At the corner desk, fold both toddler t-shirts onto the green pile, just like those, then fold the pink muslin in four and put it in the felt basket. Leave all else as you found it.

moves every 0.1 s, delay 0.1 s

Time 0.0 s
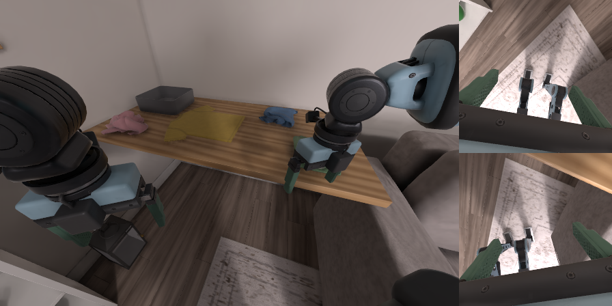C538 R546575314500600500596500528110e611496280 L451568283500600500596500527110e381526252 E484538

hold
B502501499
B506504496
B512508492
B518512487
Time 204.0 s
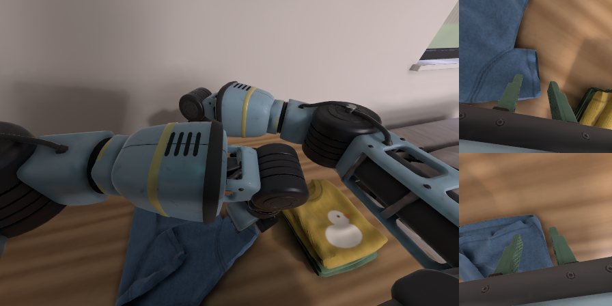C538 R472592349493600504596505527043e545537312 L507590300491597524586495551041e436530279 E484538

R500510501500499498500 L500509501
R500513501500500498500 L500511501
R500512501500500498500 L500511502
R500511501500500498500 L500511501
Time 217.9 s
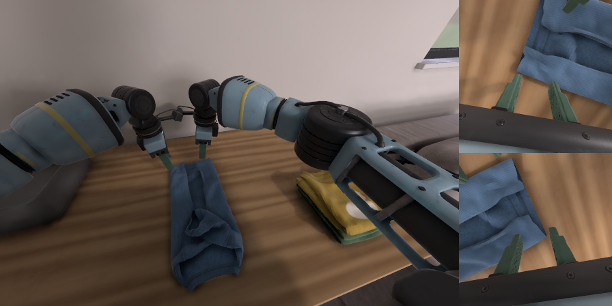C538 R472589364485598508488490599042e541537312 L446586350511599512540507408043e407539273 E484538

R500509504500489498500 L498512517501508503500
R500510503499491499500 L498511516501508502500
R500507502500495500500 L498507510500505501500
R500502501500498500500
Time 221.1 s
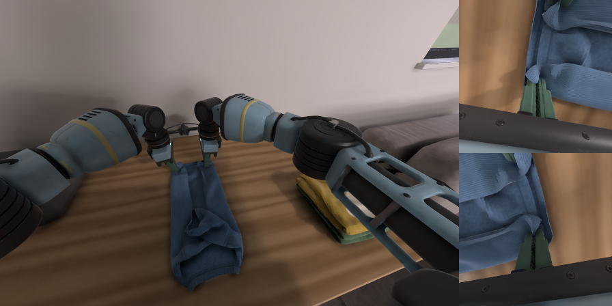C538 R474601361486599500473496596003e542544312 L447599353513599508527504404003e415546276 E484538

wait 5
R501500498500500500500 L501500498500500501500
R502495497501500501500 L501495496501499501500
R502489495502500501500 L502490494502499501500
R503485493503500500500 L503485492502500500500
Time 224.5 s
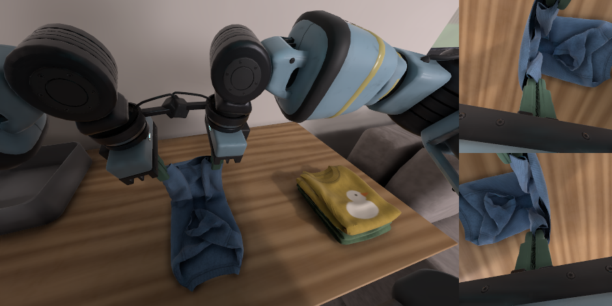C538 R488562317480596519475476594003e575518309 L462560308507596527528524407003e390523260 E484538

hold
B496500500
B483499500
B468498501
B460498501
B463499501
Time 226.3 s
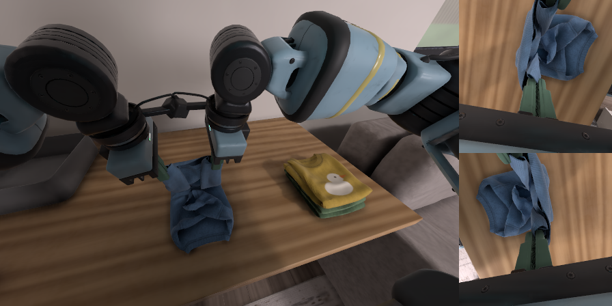C538 R488562317480596519475476594003e575518309 L462560308507596527528524407003e390523260 E484538

R505519485505500501500 L505519484504500501500
R505519485504500501500 L505519484504500501500
R504519486504501502500 L504519486504500501500
R504519487504501502500 L505519487504500501500
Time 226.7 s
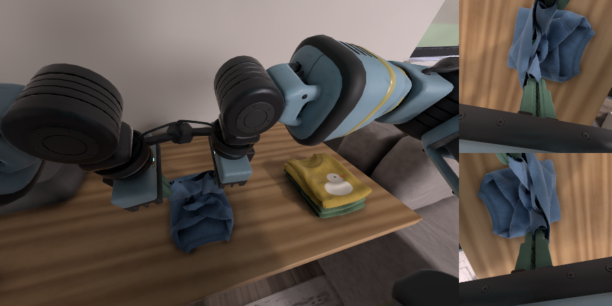C538 R490569311479594525476470592003e578521310 L464568302505594533528530409003e388526259 E484538

R504519488505500501500 L505519487504500501500
R504519489505500501500e501503501 L504519488504500502500
R503519490504500501500e500499500 L503519489504499501500e502504502
R503519491504500501500e497507502 L503520490505499501500
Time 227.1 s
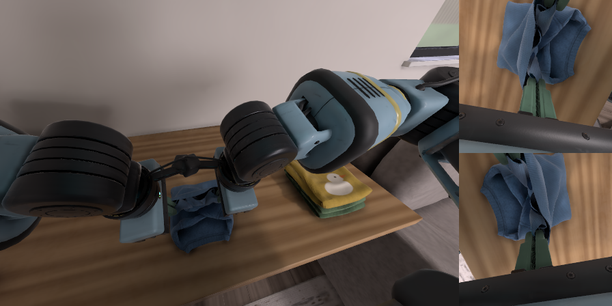C538 R492578305476592533477462590003e578523310 L466577296503592539527537411003e388529260 E484538

R503519491505500501500 L503519491505500501500
R502519492505501501500 L503518492504500501500
R502519493503501501500 L502518493503500501500
R502518494502500501500 L501518493503500501500
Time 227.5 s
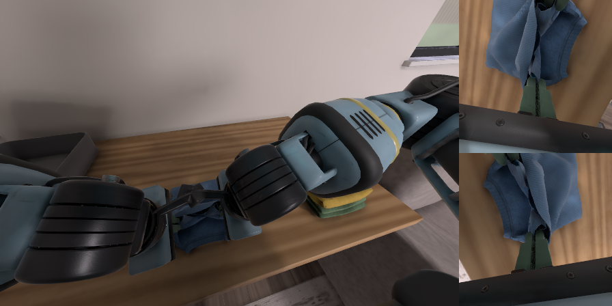C538 R493585302475589538478457588003e577526311 L467584293502589545528543414003e389531261 E484538

R501517495503500501500 L501518494502500501500
R501517496 L502517495502500501500
R501510498 L501510498
hold
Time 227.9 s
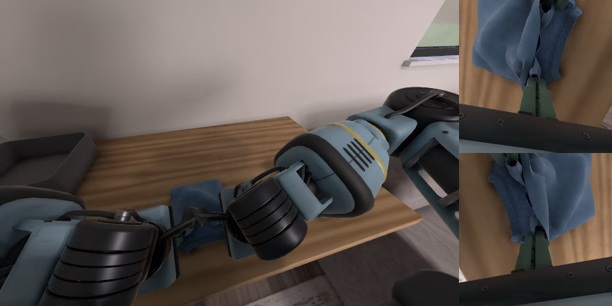C538 R494593299474588541479454586003e575531313 L467592290500588548527546416003e390536263 E484538

R500500500 L500500500
R500500500501500500500
hold
hold
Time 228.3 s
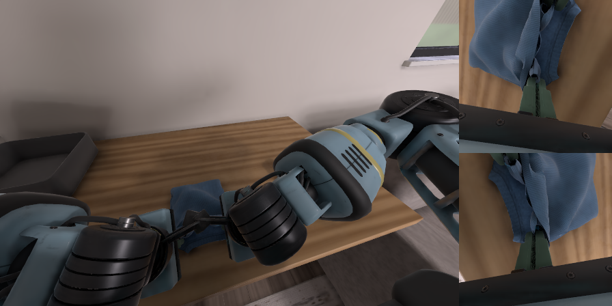C538 R494594299474587542479453586003e574532313 L467592290500587548527547416003e391537263 E484538

R500501498500500500510 L500501498500500500510
R501502497500500500517 L501501496500500500517
R501501495 L501501495
R502500494 L502501494
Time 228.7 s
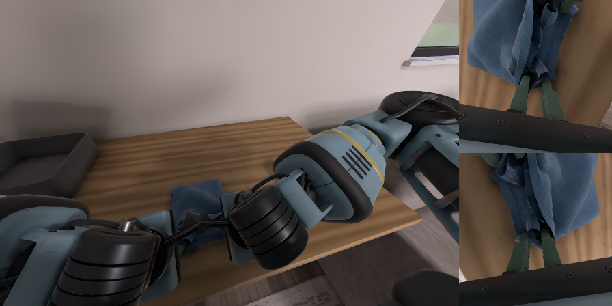C538 R494594298475587542479453586020e574532313 L468593289500587548527547416020e391537263 E484538

R502500493498500500500 L502500493499500500500
R502499492497500499500 L502499492498500499500
R503498490497500499500 L503498490497500499500
R503497489497499499500e499495499 L503497489497500499500
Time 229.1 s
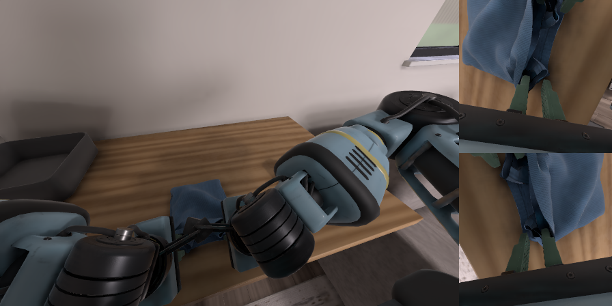C538 R495594295475589539479456587020e574532313 L468592286501588547528545415020e391537263 E484538

R502497491497499499500e499493499 L503496491497500499500
R501495494497500499503 L502495495497500499504
R501492497497500499500 L501492498496501499500
R501488500496500499504 L500488500496501499506
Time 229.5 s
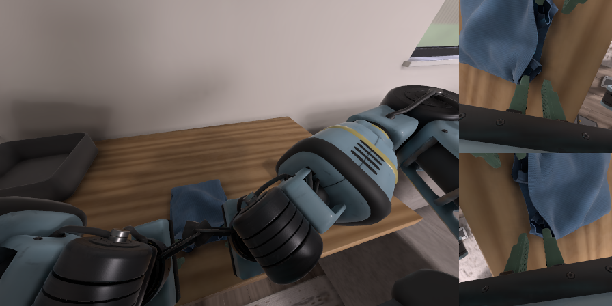C538 R496592291476591535478460589023e573530313 L469591283502590543528540413024e392536263 E484538

R501483501495500499500 L499483500495500499500
R501480501495500499503 L499480501495500499504e497484495
R501481501495499499500 L499481501496500499500e496485495
R500484501496499499505 L499484502496500499504e496491496
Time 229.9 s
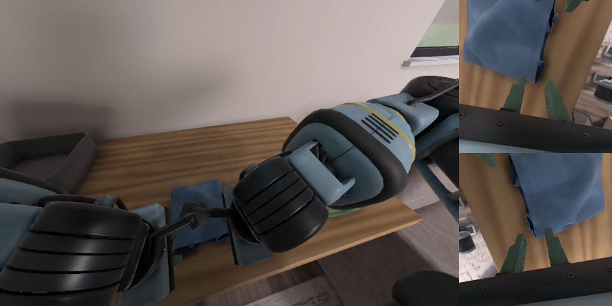C538 R496585292477593529477466591030e576527311 L469583283504593536528534410030e390532262 E484538

R499487504496500498500 L498487504495500499500
R498490507496500498504 L497489507495500499505
R497492511495500499500 L495492510496500499500
R496492515495500499504 L494493515496500499504
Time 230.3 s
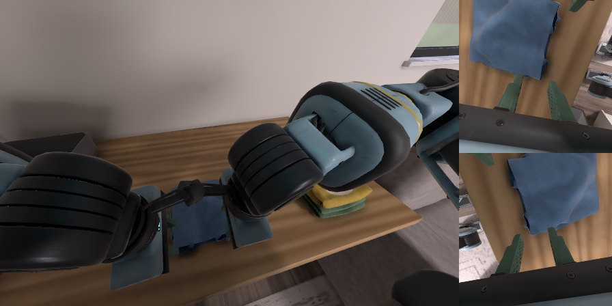C538 R496580294480595523476473593039e578524311 L468578285506595530528527408039e389529260 E484538

R495493519496499499500 L494494519496500498500
R493494523496499499505 L493494523496501499504
R492495526496500499500e497499500 L491495526496501499500
R491495528496500499504 L490496529496500499505
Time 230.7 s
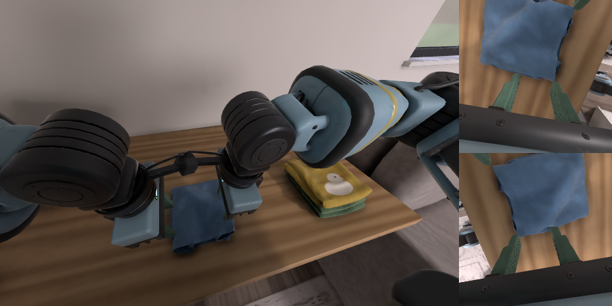C538 R493577303481597516475480595048e579525311 L465575293508597523528521406047e387530259 E484538

R490496531496500499500 L489497532496500499500e502501502
R491498531496500499500 L490498531496500499500
R495500520497500499500 L494500520
hold
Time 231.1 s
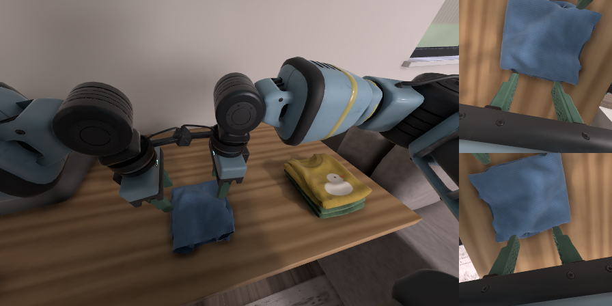C538 R489576316483598510474486596052e576526311 L461574306510598517528514405052e388531260 E484538

hold
hold
R496504511499500500500 L497505512499500500500
R493509522498500500500 L494510524498500500500
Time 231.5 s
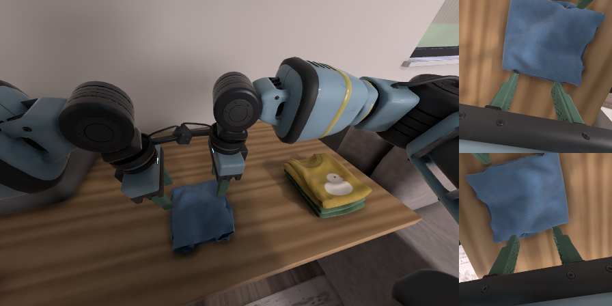C538 R489576318483598509474487596052e575527312 L461575309510598517528513405052e389532261 E484538

R493512526497500499500 L493512528497500499500
R493512524497499499500 L494512525497500499500
R494512520498499499500 L495513522498500500500
R495513517498500499500 L496513519498500500500
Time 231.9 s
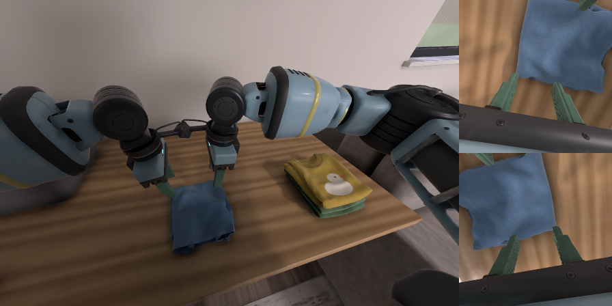C538 R486582328484599504473492596052e570531313 L458580320511599512528509404052e393536265 E484538

R496513514498500500500 L496513515498500499500
R497513511498500500500 L497513512498501499500
R497514507498500500500 L498514508498501500500e504505503
R498515504 L499515506499500500500e503504502
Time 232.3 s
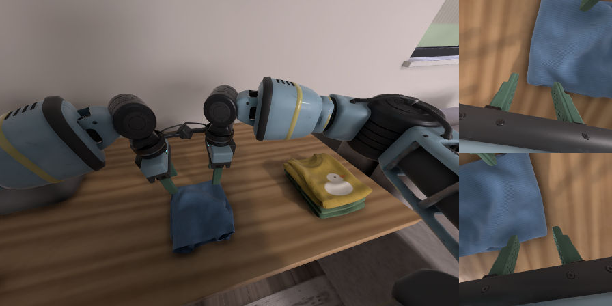C538 R484586332485599501473495596052e568534314 L457585325512599509527505404052e395539266 E484538

R499516503499500499500 L499515505499500500500
R499515503 L499516504
R499518502499500500500 L500518503499500499500
R499518502499500500500e497507501 L500518502
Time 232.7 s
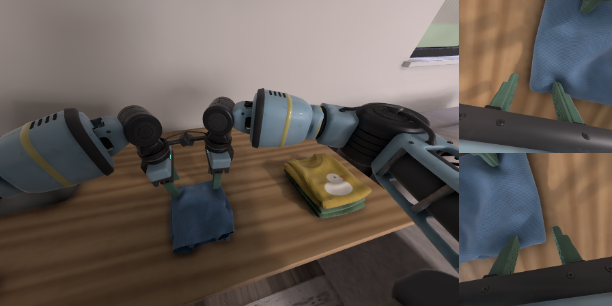C538 R484594334486599500473496596052e566538314 L457592327512599507527503404052e397541267 E484538

R499519501499500500500e497507501 L499518501499500500500
R499517501499500500500e499506500 L499517501
R500511500e499505500 L500511501
hold
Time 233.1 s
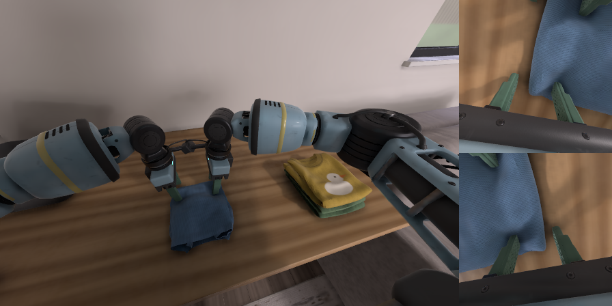C538 R483600335486599498473498596052e565541315 L457598328513599506527502404053e397545268 E484538

hold
hold
hold
R500506499498500499493 L500508499498500500493
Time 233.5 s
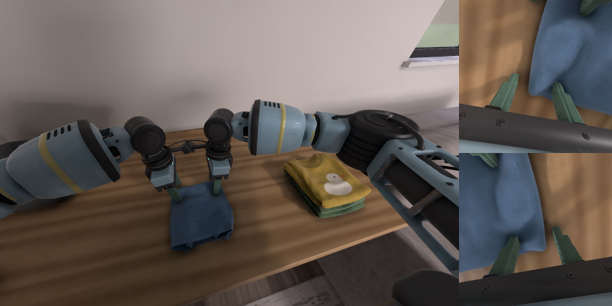C538 R483600335486599498473498596052e565541315 L457598328513599505527501404052e397545268 E484538

R501506498496500499486 L500508498496500499486
R501506498495500499500 L500508497495500499500
R501505499495500498490 L500507498495500499491
R501505498497499499490 L500507498
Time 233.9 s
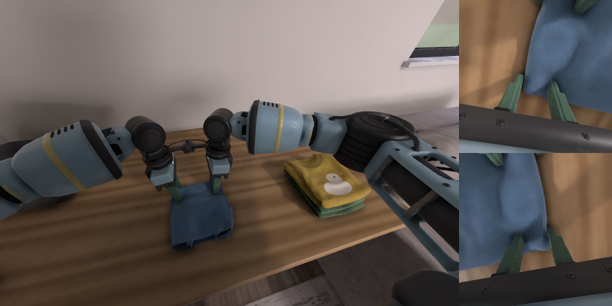C538 R484601333488599491473505596032e564542315 L457598326515599498527494404033e398546269 E484538

R501505498499500500490 L500507498500500500490
R502505497500500500500 L500507497500500501490
R501505497501500499492 L500507497500500501490
R501505497 L500507496500500501490
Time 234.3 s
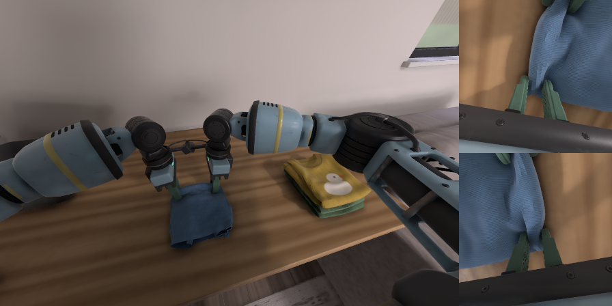C538 R484600332488599489472507596016e564542315 L457598325516599497527493404017e398546269 E484538

R502505497500500500493 L500507496500500500492
R502505497 L500507496
R502506497500500499495 L500508496499500501495
R502506497500500499495 L500508496499500501495
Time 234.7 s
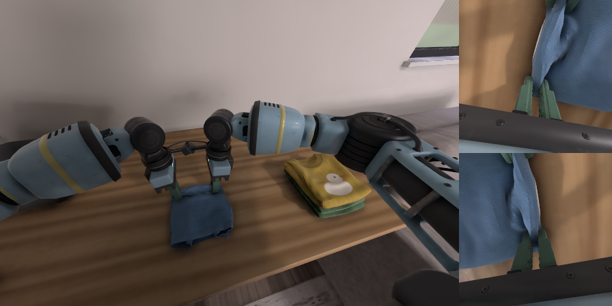C538 R484600331488599490473506596008e565542315 L458598324516599498527493404009e398546268 E484538

L500508497499500500495
L500508498499500500495
hold
hold
hold
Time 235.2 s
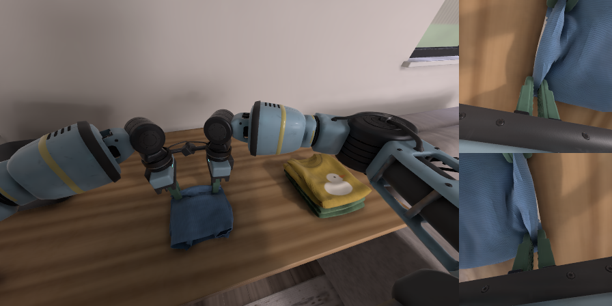C538 R484600330488599490473506596008e565542315 L458598324516599498527494404009e397546268 E484538

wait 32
R502499496500500500500 L501502495500500501500
R502492494502500500500 L502495491502500501500
R502486494503500500500 L502489491503500501500e493490496
R502482495504500501500 L502484492503500501500
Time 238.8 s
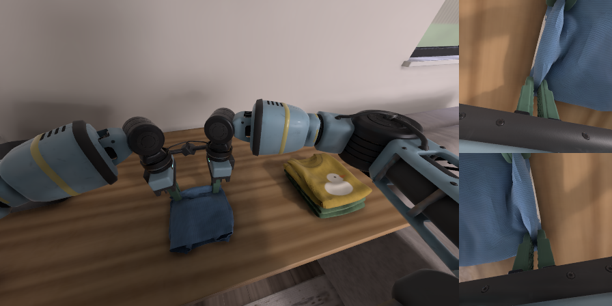C538 R485598328488599492473504596008e566541314 L458596321515599500527496404008e396546267 E484538

R502481495504500501500e505487499 L502481493503500501500
R502480496503500501500e506484498 L502480493503500501500
R502479496503500501500e505485498 L502478494503499501500
R502478496503500500500e505488498 L502477494503499501500
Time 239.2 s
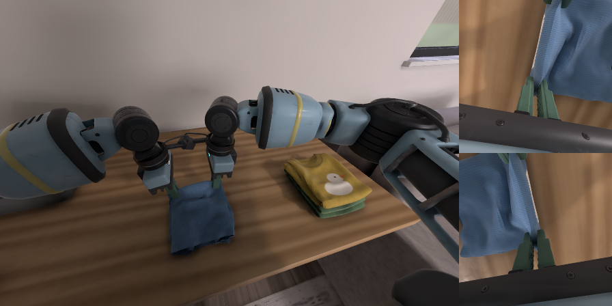C538 R486589327486599497473499596008e569536314 L459588318513599505527501404008e394541266 E484538

R502476496503501500500e504488498 L502475495503500501500
R502473496503501501500e504486497 L502473496503500501500e499493499
R503470496503500501500e505484497 L503470496503500501500e499484497
R503468495503500501500 L504469497503500501500
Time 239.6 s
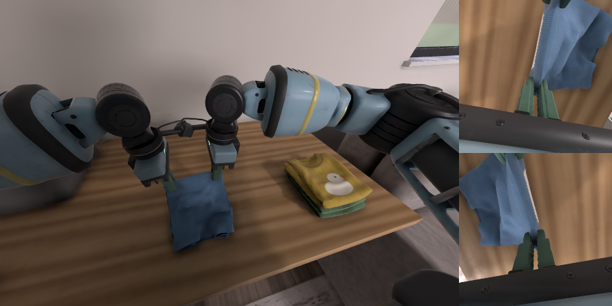C538 R487578325485599502474494596008e571529313 L460576316511599509528506404008e393535264 E484538

R503466496503500501500 L504466497504500501500
R504468497503500501500 L504468497503500501500
R504470498503500501500 L504470499503500501500
R505474499503500500500 L505473500503499500500
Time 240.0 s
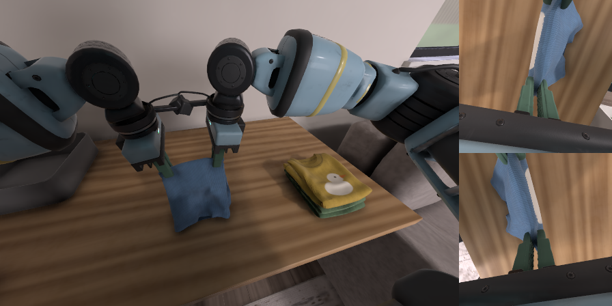C538 R488562323483598508474488596008e573522311 L462561315510598515527512405008e395525264 E484538

R505477502503500501500e505486495 L505477502503499501500
R505479505503501501500 L505479505503500501500
R506481508503501501500 L506480508504500501500
R507482511503500501500 L507481511504500501500e510486501
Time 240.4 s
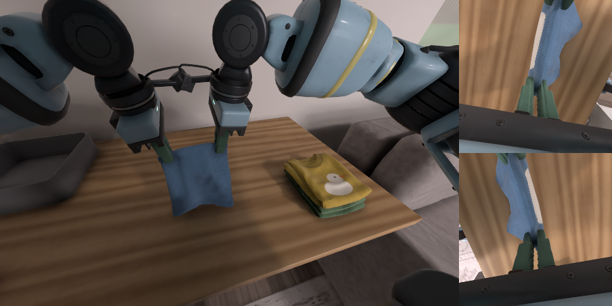C538 R490554325482598512475484595008e575517309 L464552316509598519528516405008e397521264 E484538

R509482515504500501500 L508482515503500501500
R510482517504500501500 L509483518503500501500
R510483520503500501500 L510484521504500501500
R510485522503500500500 L510485523504499501500
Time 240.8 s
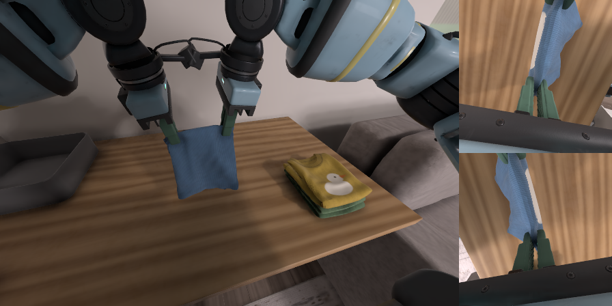C538 R494546331481597516475479594008e577515308 L468545322508597523528520406008e403516266 E484538

R511487525503501500500 L511486525504499501500
R512488528503501501500 L511488527503500501500
R513490530503500501500e504497498 L512490530503500501500
R512492529503500501500 L511491529504500501500
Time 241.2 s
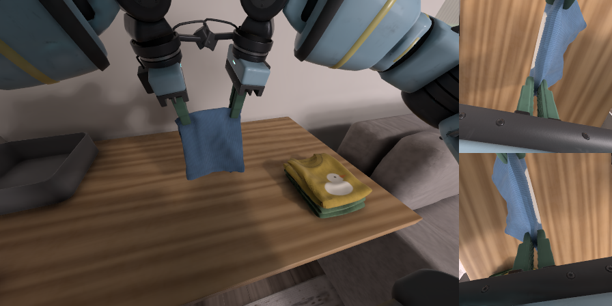C538 R499540343480596520476475594008e578514307 L472539334506596527528524407008e414513269 E484538

R507495518 L507495518
hold
R500500500501500500500
L499500500
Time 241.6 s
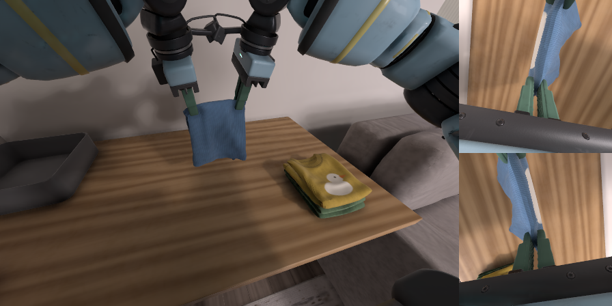C538 R502539349479595522476473593008e579514307 L475537340506595530528527408008e422512271 E484538

hold
R500500500
hold
hold
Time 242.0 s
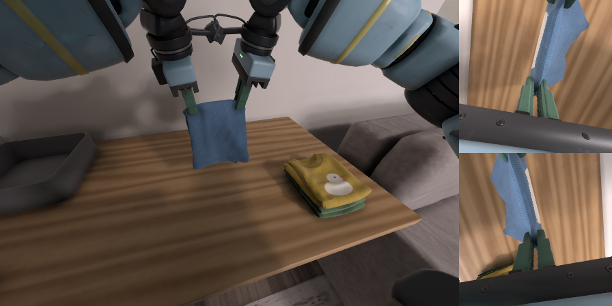C538 R502539349479595522476473593008e579514307 L475537340506595530528527408008e422512271 E484538

hold
hold
hold
hold
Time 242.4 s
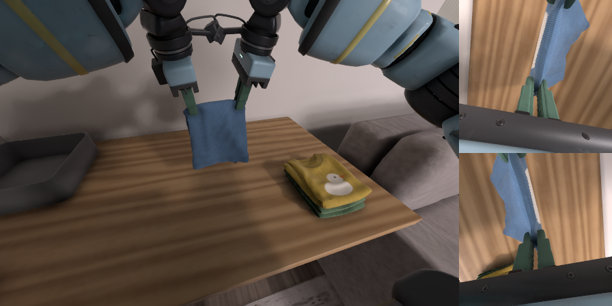C538 R502539349479595523476473593008e579514307 L475537340506595530528527408008e422512271 E484538

hold
hold
hold
hold
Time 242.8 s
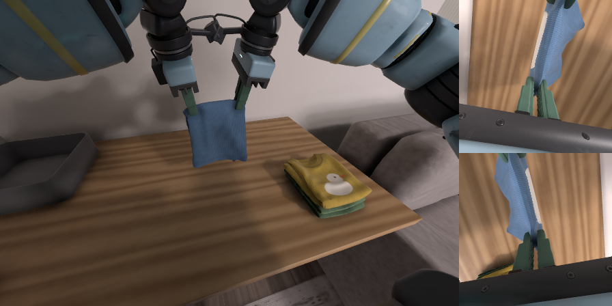C538 R502539349479595523476473593008e579514307 L475537340506595530528527408008e422512271 E484538

hold
B500499500
B500496500
B500492500
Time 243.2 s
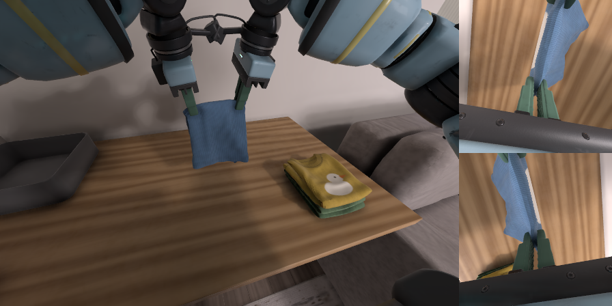C538 R502539349479595523476473593008e579514307 L475537340506595530528527408008e422512271 E484538

B499488500
B499484500
B499480500
B498476500
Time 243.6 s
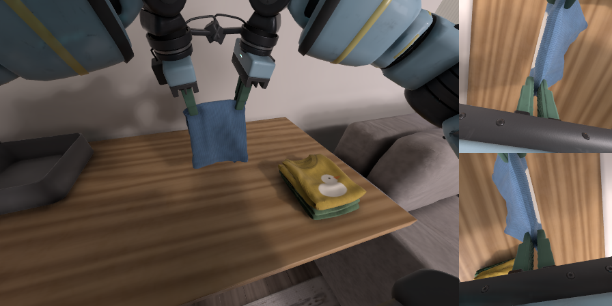C538 R502539349479595523476473593008e578514307 L475537340506595530528527408008e421512271 E484538

B498473500
B498471500
B498468500
B498466500
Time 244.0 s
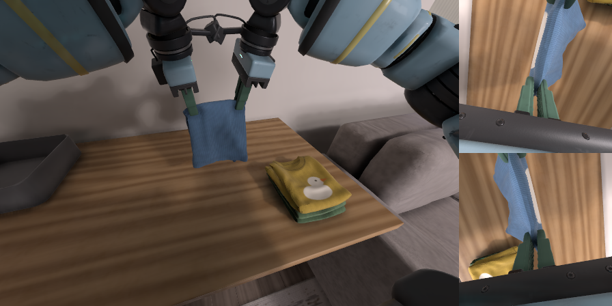C538 R502539349479595523476473593008e577514307 L475537340506595530528527408008e420512271 E484538

B498464500
B497463500
B497462500
B497462500
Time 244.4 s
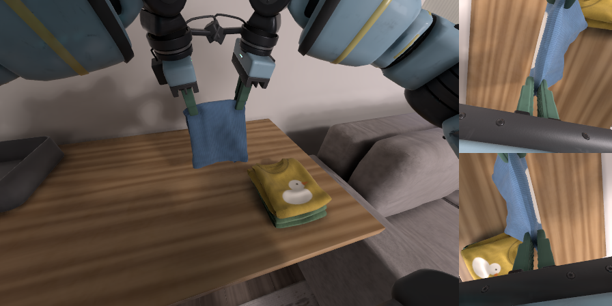C538 R502539349479595523476473593008e579514307 L475537340506595530528527408008e422512271 E484538

B497462500
B498463500
B498464500
B498465500
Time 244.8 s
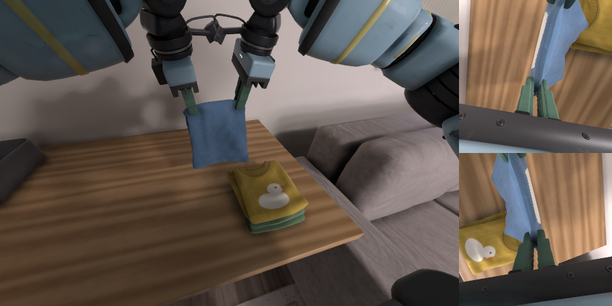C538 R502539349479595523476473593008e577514307 L475537340506595530528527408008e420512271 E484538

B497467500
B498469500
B498472500
B498475500
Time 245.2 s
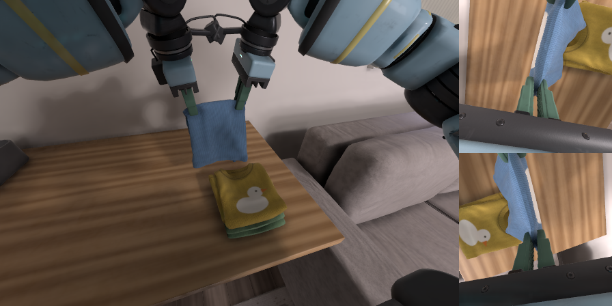C538 R502539349479595523476473593008e577514307 L475537340506595530528528408008e420512271 E484538

B498479500
B499483500
B499487500
L499500500 B500490500
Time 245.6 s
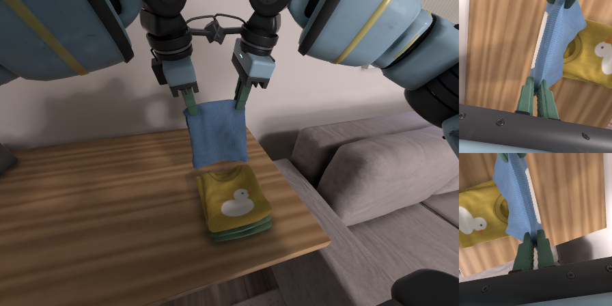C538 R502539349479595523476473593008e578514307 L475537340506595530528527408008e421512271 E484538

B500494500
hold
hold
hold
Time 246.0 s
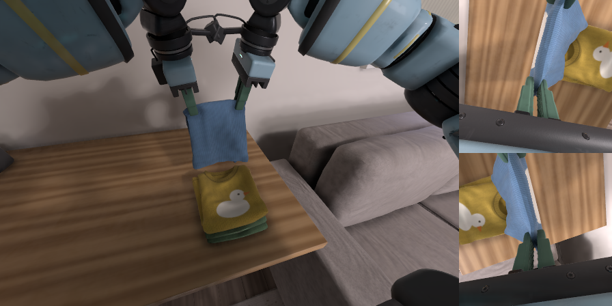C538 R502539349479595522476473593008e579514307 L475537340506595530528527408008e422512271 E484538

hold
R498501509503500501500 L497501509503500501500
R494501518505501501500 L494501518505500502500
R492502521506501502500 L493502521506499502500
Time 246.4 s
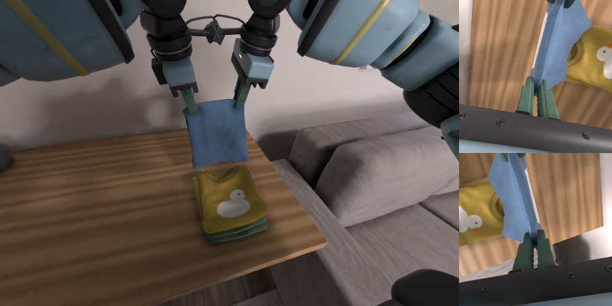C538 R501539351478594525476470592008e578514307 L474538343505594533528530409008e422512272 E484538

R493502519507500502500 L493502519507499502500
R495503516507500502500 L494503516507500502500
R495504515506501502500 L494503514507500502500
R496505513506501502500 L495504513506499501500
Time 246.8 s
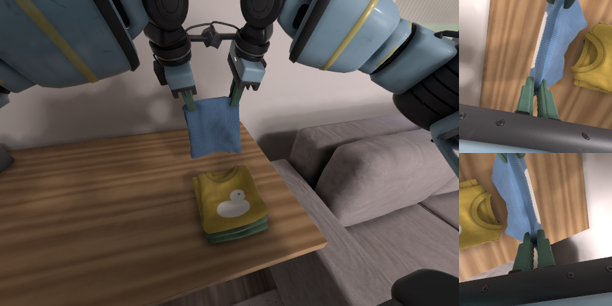C538 R498540359476591534477461589008e576516308 L471539351502591541527539412007e423514272 E484538

R497505511506501501500 L496505511506499501500
R498507509505500501500 L497508509505500501500
R498510508503500501500 L498511507503500501500
R498515507503501501500e503505501 L498515507502500501500
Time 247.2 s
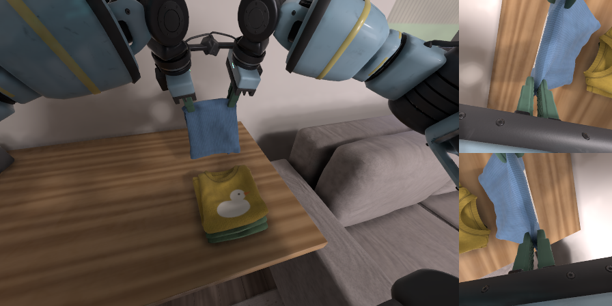C538 R497543364475588541479454586008e576518309 L470542355501588548527546416007e422516273 E484538

R498519506503501501500e504506501 L499518506503500501500e495506501
R499521504503500501500 L499522504
R500521503 L499521502502500500500
R500514502501500500500 L499514501
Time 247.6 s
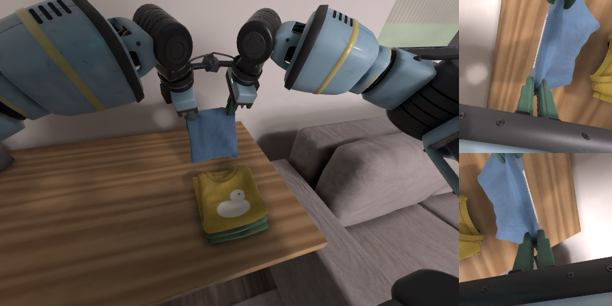C538 R496551366474586544480451585008e578521310 L469550357500586551527549417007e420519273 E484538

hold
hold
hold
hold
